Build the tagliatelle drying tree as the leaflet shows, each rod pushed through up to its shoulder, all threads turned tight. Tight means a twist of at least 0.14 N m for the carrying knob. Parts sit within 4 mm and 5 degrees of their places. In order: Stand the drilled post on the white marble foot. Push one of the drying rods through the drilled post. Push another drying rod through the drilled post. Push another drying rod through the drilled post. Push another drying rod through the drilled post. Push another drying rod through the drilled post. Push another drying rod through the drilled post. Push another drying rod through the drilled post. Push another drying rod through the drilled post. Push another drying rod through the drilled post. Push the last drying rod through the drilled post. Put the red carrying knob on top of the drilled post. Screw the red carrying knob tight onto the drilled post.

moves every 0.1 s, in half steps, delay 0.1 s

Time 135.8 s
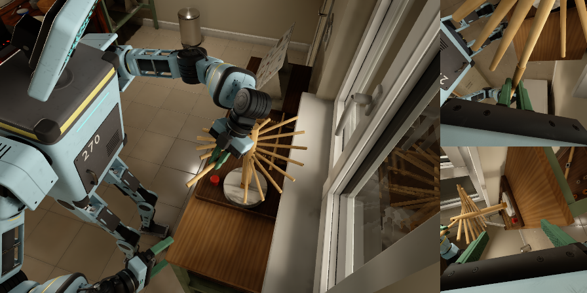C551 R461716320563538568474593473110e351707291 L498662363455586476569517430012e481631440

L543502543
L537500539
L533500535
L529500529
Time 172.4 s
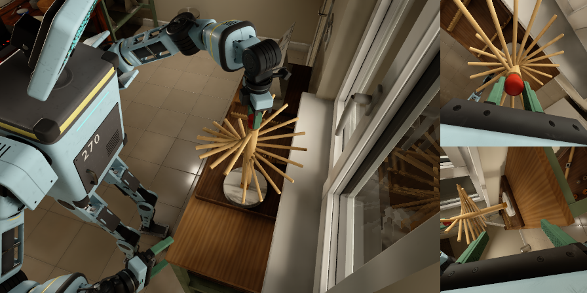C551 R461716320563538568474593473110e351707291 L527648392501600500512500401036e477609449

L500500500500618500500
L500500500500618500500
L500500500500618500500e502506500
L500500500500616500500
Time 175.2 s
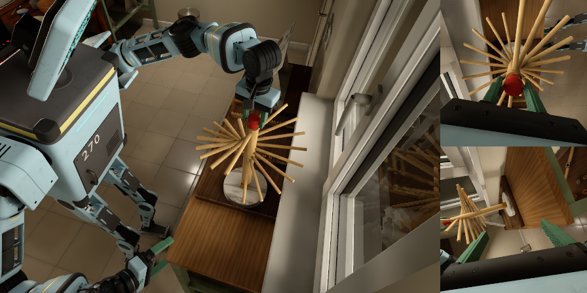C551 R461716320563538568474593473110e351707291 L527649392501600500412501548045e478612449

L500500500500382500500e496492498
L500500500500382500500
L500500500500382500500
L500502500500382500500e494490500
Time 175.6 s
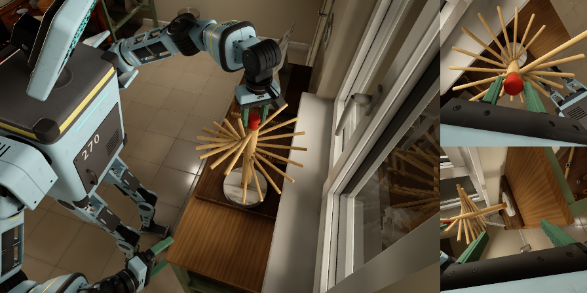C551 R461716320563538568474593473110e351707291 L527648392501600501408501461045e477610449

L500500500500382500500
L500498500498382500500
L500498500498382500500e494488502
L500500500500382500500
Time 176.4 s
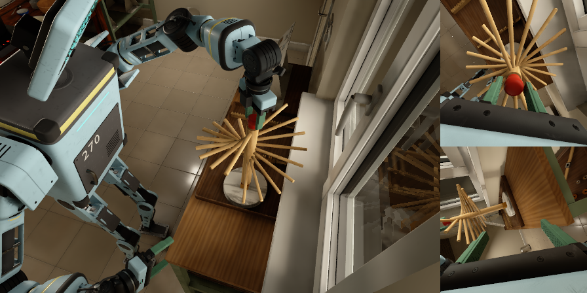C551 R461716320563538568474593473110e351707291 L527649392501600501555500416045e475606448

L500500500498386500500
L500500500500384500500
L500500498500384500492e492490494
L500500498500446500500
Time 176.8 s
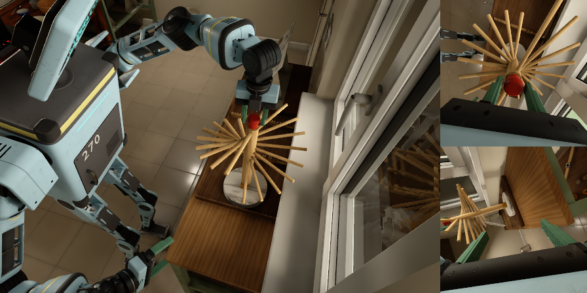C551 R461716320563538568474593473110e351707291 L527649392501600500599499487045e475605448

L500498500500540500492
L500502502500600500492
L500502502500616500500e506506504
L500502500500618500492
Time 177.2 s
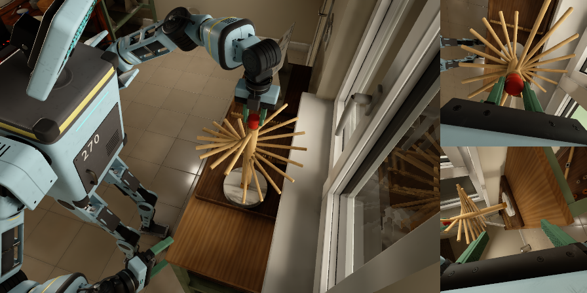C551 R461716320563538568474593473110e351707291 L527648392501600500590499456037e475605448

L500502500500620500500
L502502500500618500500e506512502
L502502500500616500500
L500502500500618498500
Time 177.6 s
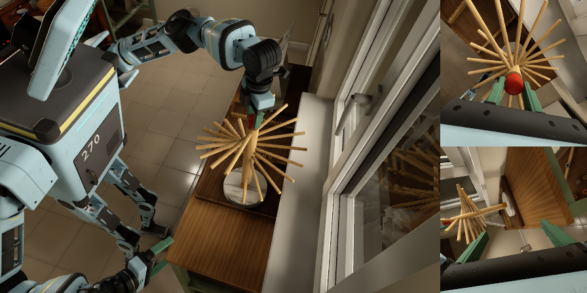C551 R461716320563538568474593473110e351707291 L527648392500600500522500402036e476607449

L500502500500620498500e506506504
L500502500500620500500
L502502500500618500500
L502502500500618500500e502506500
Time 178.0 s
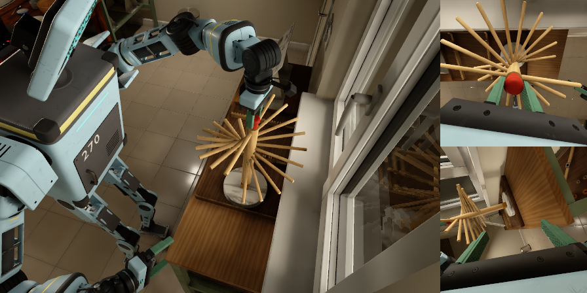C551 R461716320563538568474593473110e351707291 L527648392501600500437501422036e477609449

L500502500500618500500
L500502500500620500500
L500502500500618500500e504506500
L500502500500618500500
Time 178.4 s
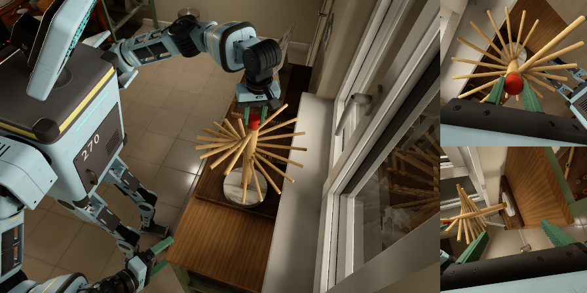C551 R461716320563538568474593473110e351707291 L527648392500600500400500501036e478611449

L500502500500618500500
L500502500500618500500e502506500
L500502500500620500500
L500502498500620498500
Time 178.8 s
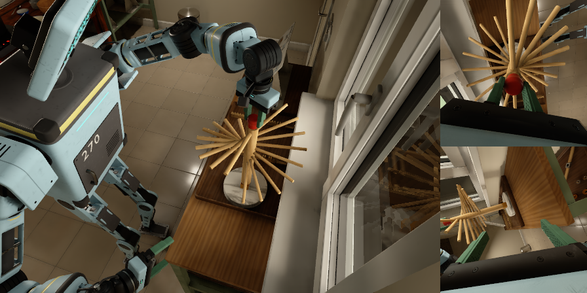C551 R461716320563538568474593473110e351707291 L527648392500600500438500578036e478613449

L500504500500618500500e502504502
L500504500500616500500
L500504500500616500500
L500504500500586500500
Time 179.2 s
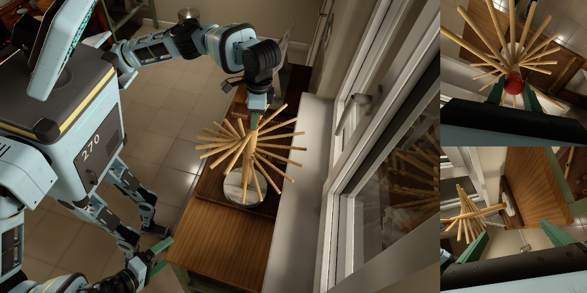C551 R461716320563538568474593473110e351707291 L527649392501600500523499597036e479614449

L502504500500540500500
hold
hold
L500500500500500500500
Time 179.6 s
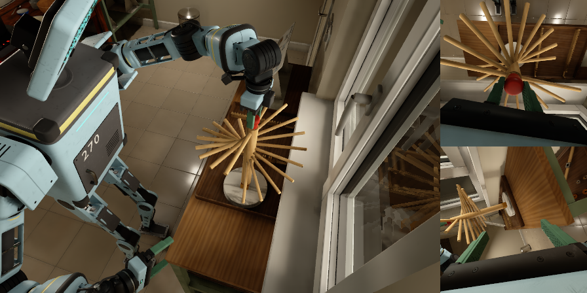C551 R461716320563538568474593473110e351707291 L527649392501600500550499587036e479615449

hold
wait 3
L500502500500450500510e494486502
L500502500500402500509
L500502500500386500500
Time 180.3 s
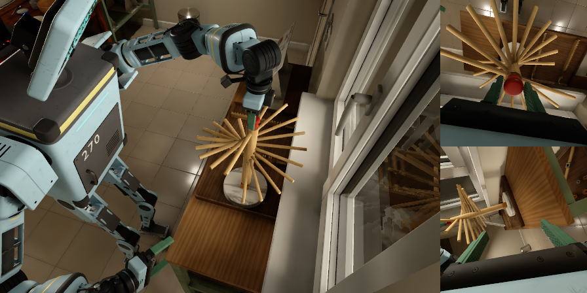C551 R461716320563538568474593473110e351707291 L527649392501600501526499597046e479614449

L500502500500384500500e496492500
L502500500500382500500
L500498500498384500500
L498502500500382500500e496492502
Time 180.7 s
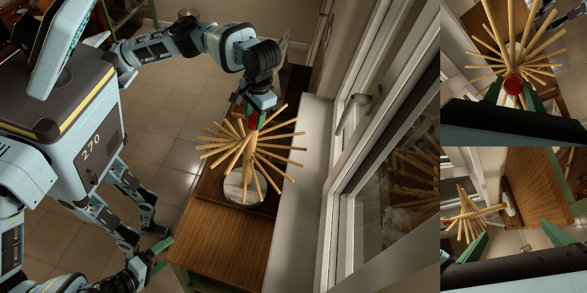C551 R461716320563538568474593473110e351707291 L527649392501600500443500582045e478612449

L500500500500380500500
L500498500500382500500
L500500500500382500500e496490498
L500500500500382500500
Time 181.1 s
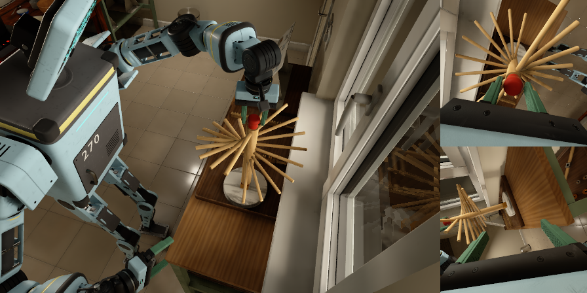C551 R461716320563538568474593473110e351707291 L527649392501600501400501506045e478611449

L500500500500380500500
L500498500498382500500e496488498
L500500500498382500500
L500500500500382500500
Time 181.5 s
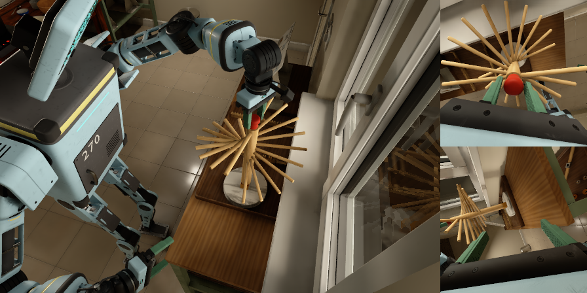C551 R461716320563538568474593473110e351707291 L527649392501600500433501426045e477608449

L500502500500382502500e494490494
L500500498500382500500
L500498500500384500500
L500500500498388500500
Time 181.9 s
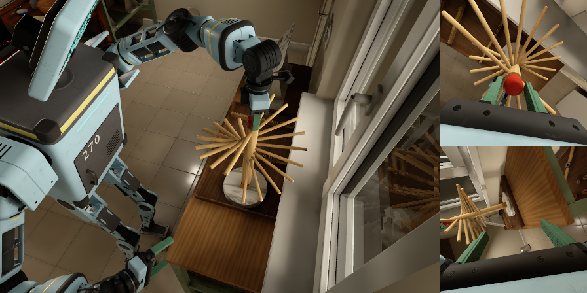C551 R461716320563538568474593473110e351707291 L527649392501600501516501401045e475606448

L500500500500392500500
L500500500500392500500
L500500500500388500500e492488496
L500500500500384500500
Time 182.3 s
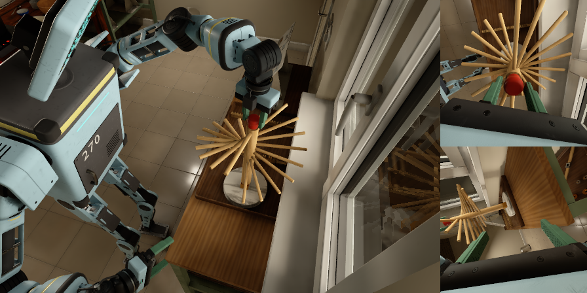C551 R461716320563538568474593473110e351707291 L527649392501600500584500446045e475605448

L500500498500382500492
L500504500500444500500e496494498
L500500502500540500492
L500500500500600500500
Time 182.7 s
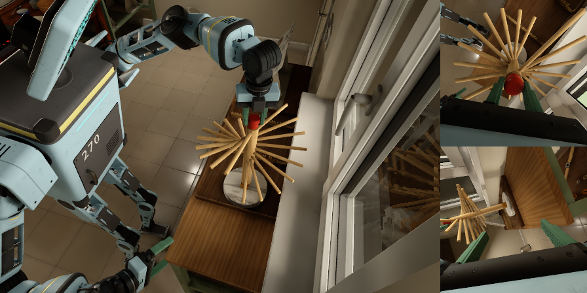C551 R461716320563538568474593473110e351707291 L527649392501600501600499496037e473603447

L500500500500616500500e506510506
L500500500500618500500
L500500500500620500492e506508502
L502500500500618500500
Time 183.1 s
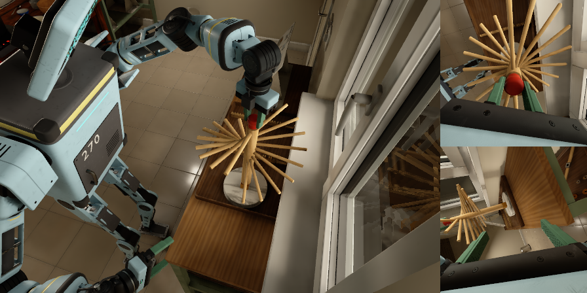C551 R461716320563538568474593473110e351707291 L527649392501600501561500421036e475606448

L500500500500616500500
L500500500500618500500e504508504
L500500502500618500500
L500500500500618500500
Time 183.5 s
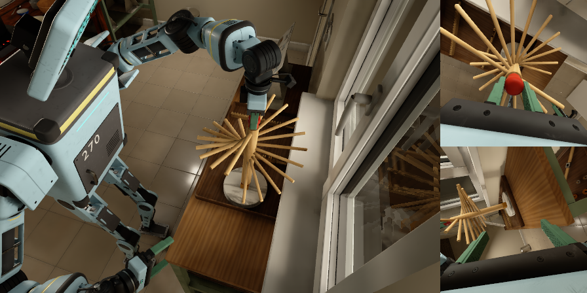C551 R461716320563538568474593473110e351707291 L527649392501600500477501403035e476608449

L500500500500618500500e504506500
L500500500500618500500
L500500500500620500500
L500500500500618500500e502506500
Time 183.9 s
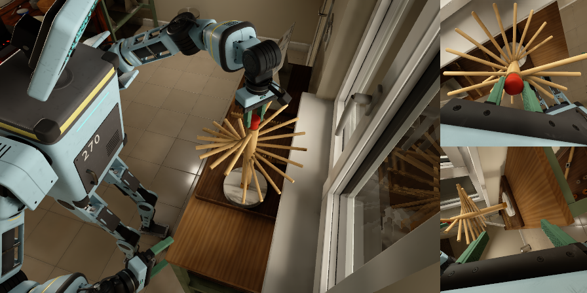C551 R461716320563538568474593473110e351707291 L527649392501600500410501457035e477610449

L500500500500618500500
L500500498500616500500
L500500500500618500500e502506500
L500500500500618500500
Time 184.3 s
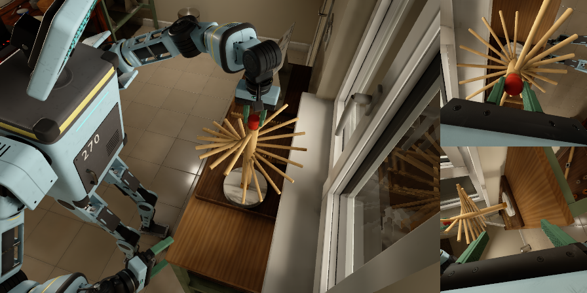C551 R461716320563538568474593473110e351707291 L527649392500600500410500544035e478612449

L500500500500618500500
L500500500500618500500e502504502
L500500500500618500500
L500500500500618500500
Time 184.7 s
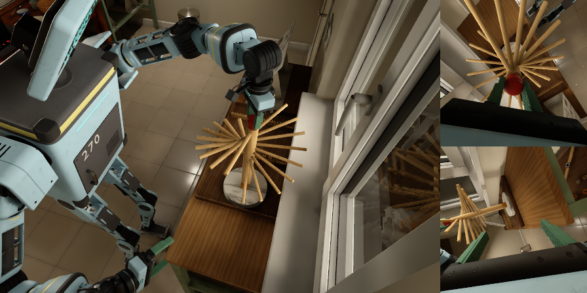C551 R461716320563538568474593473110e351707291 L527649392500600500478500598035e479613449

L500500500500618500500e500504502
L500500500500586500500
L498500500500540500500
hold
